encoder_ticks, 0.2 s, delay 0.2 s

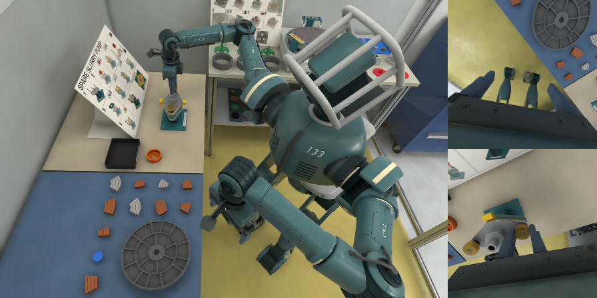R joints 70 122 -67 109 -78 93 -148, 202 -576 141, -1 0 -100, -68 -73 1, 29. L joints 111 23 -83 95 -69 103 -104, 413 55 248, 0 0 -100, 0 -100 0, 110. Torso joints 299. Base. Camera 627 235 889, -42 -45 -79, -79 61 8
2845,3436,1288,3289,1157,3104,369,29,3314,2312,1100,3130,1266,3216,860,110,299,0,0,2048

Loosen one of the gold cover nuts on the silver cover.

2845,3432,1291,3286,1156,3107,303,1,3313,2312,1100,3130,1266,3215,859,110,299,0,0,2048
